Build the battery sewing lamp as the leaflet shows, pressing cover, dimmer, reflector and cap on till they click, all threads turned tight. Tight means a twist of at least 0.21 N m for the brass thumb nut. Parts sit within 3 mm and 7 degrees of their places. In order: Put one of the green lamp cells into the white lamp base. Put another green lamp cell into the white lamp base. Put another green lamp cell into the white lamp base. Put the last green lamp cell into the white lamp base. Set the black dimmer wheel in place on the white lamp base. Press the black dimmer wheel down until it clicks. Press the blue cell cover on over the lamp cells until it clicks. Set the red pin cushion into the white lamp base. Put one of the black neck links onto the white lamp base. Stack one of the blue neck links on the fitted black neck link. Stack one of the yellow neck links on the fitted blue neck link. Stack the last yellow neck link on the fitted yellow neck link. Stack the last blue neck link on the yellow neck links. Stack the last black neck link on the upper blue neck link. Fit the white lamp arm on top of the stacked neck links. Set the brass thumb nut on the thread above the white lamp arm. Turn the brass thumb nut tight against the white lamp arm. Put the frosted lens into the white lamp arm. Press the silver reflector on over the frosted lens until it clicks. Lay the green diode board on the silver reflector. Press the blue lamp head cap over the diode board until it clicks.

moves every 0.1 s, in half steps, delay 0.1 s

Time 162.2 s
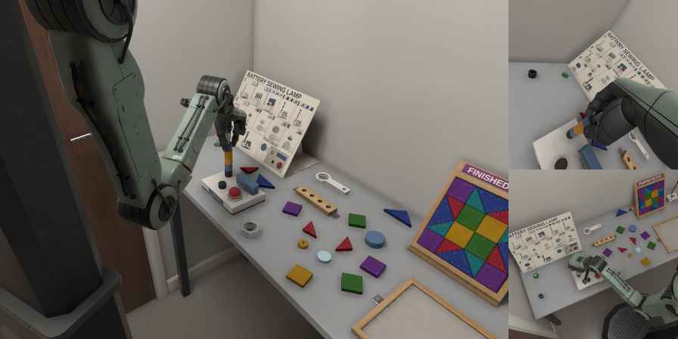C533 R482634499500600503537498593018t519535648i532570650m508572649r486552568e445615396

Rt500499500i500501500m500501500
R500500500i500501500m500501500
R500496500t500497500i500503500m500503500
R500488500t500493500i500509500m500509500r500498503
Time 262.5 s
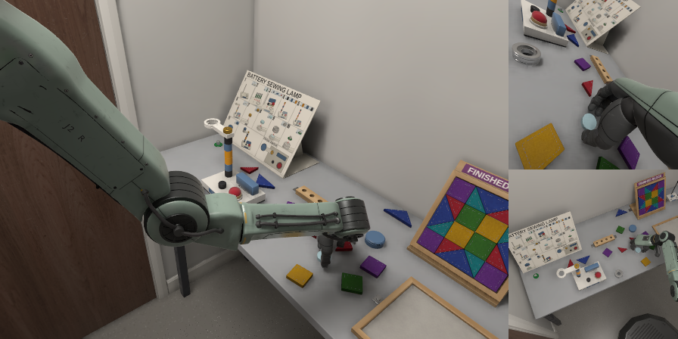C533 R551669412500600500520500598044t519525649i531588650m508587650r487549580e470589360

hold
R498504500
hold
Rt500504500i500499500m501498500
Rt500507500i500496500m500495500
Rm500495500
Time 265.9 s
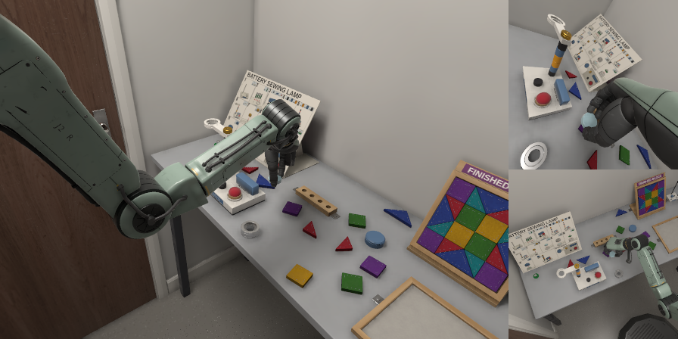C533 R517633455500600500523500597029t520531649i531581650m507579650r487551567e450596371

R435444583502502500500
R435444581t500515496r500501500
R435444581501502502500
R435442583
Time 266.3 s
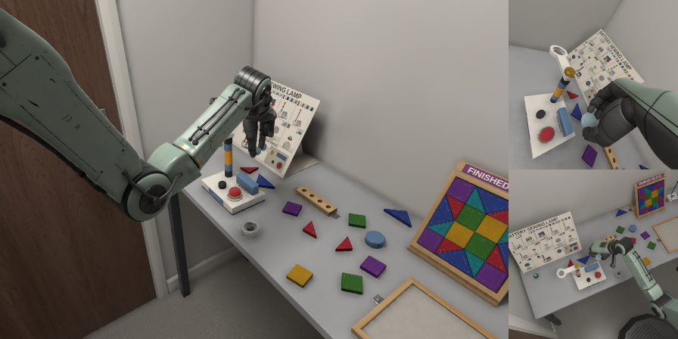C533 R502620474500600500525500597029t519531649i531581650m507579650r487551567e448594380

R435444583500502500500
R435454583
R432466585
R432486585502502500500
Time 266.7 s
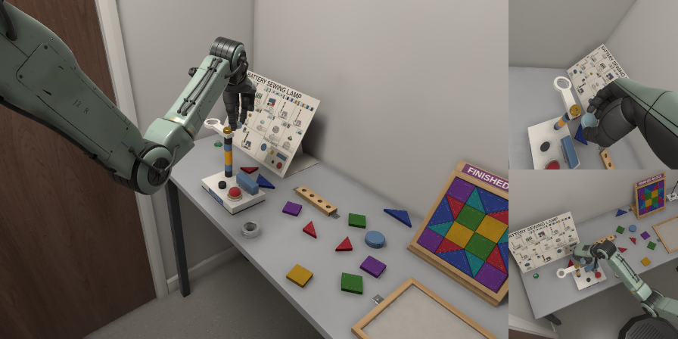C533 R487609492500600500526500597029t519531649i531581650m507579650r487552567e446589392

R435504581
R436518579502502500500
R442528572
R459536552
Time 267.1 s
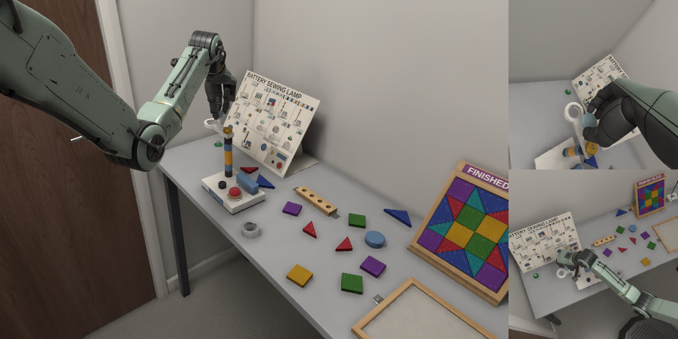C533 R472611511500600500528500596029t519531649i531581650m507579650r487552567e441583403

R476538531
R491526512
hold
hold
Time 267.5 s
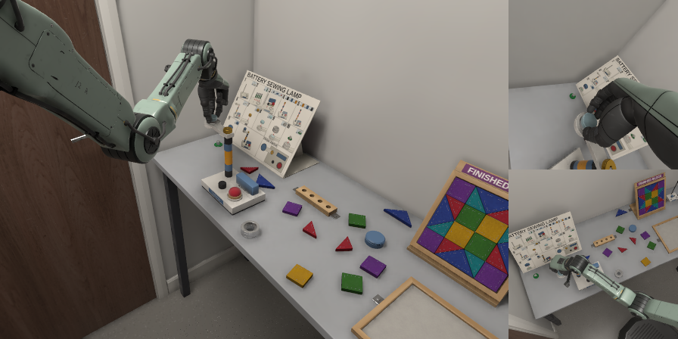C533 R467617517500600500528500596029t519531649i531581650m507579650r487552567e439581407

hold
R502506500498500500500
R501512502
R501510502
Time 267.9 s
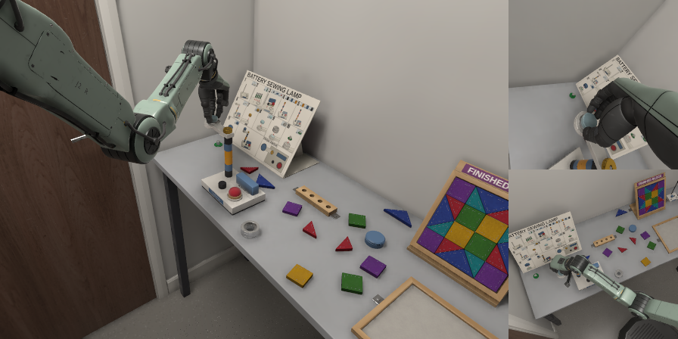C533 R468618517500600499528501596029t519531649i531581650m507579650r487552567e439581407

R500506500
Rt500515497i499493499m501491497
hold
R500500500
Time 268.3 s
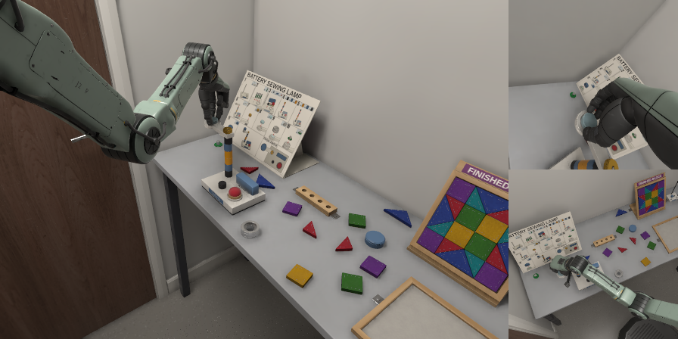C533 R468619517500600499528501596030t519531649i531581650m508579650r487552567e439581407

hold
Rt500512498i499495499m499494498
R500502500t500504499i500499499m500498499
Rt501500500i500501500m500501500
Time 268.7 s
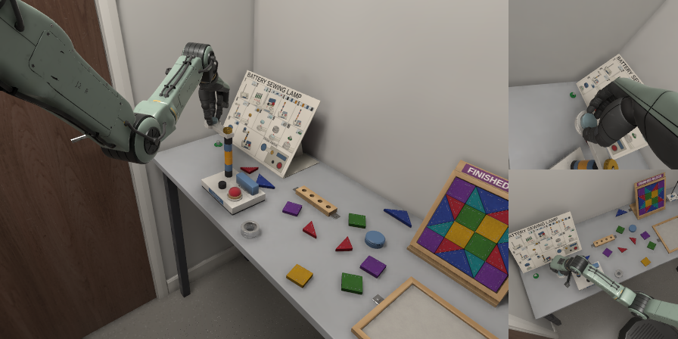C533 R468619517500600499528501596030t518530649i531580650m508578650r487552567e439581407

Rt500499500
R500500500i500501500m500501500
Rt500499500i500502500m500501500
Rt500498499i500504500m500503500
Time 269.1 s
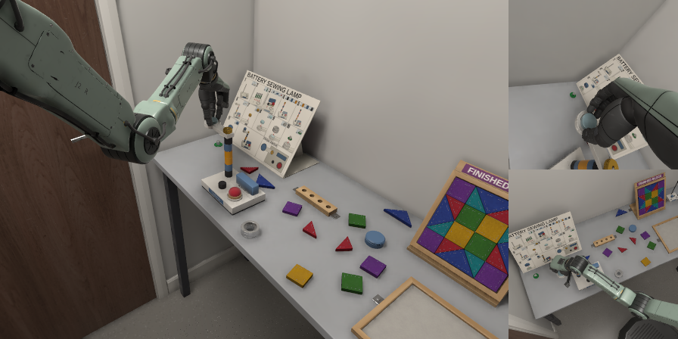C533 R468619517500600499528501596033t519528649i531581650m509580650r487552567e439581407

R500498500t500494499i500508500m500509500r500499503
R500492498t501493499i500512500m500512500r500499506
R505474487500502500500t501491500i500511500m500512500r500499506
R513460470500506500500t501491500i500510500m500510500r500499507
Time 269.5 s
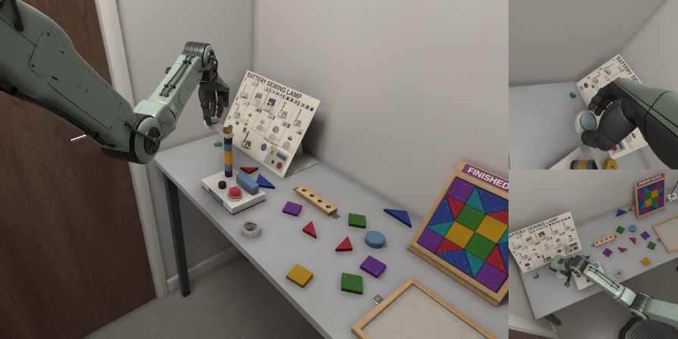C533 R468618516500600499528501596050t519522648i531591650m509590650r487551572e439581407

R528466435500510500500t500492500m500507500r500499506
R540476401500516500500t500495500r500498505
R546482386500518500500
R546486386498518500500
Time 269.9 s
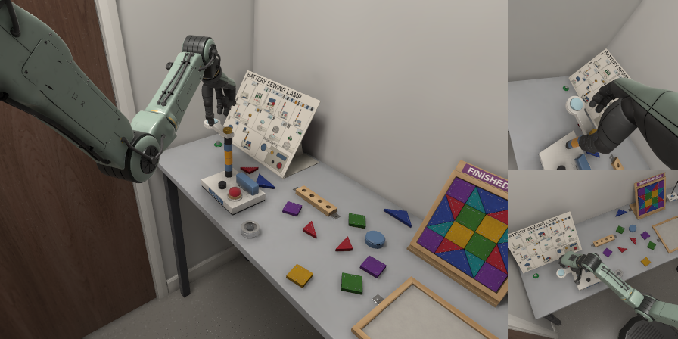C533 R476610497501600501539499592066t519513648i531599650m509599650r487549579e439589394

R545502391498516501500r500500501
R544520395498516501500
R540540403498516501500
R536554410498514500500
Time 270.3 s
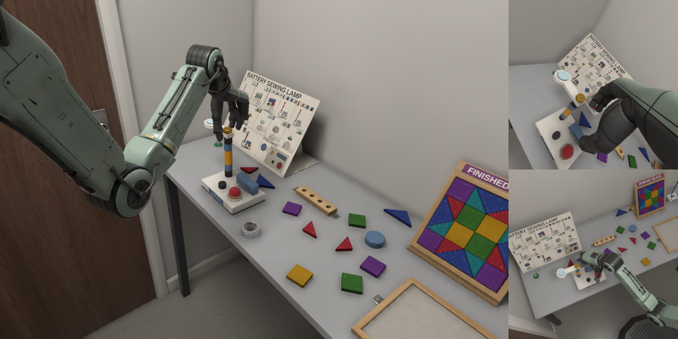C533 R484612476500600501548499587067t519513648i531599650m509599650r487549580e438595382

R534566420498512500500
R529574429498510500500
R526578434498510500500
R526580436498510500500
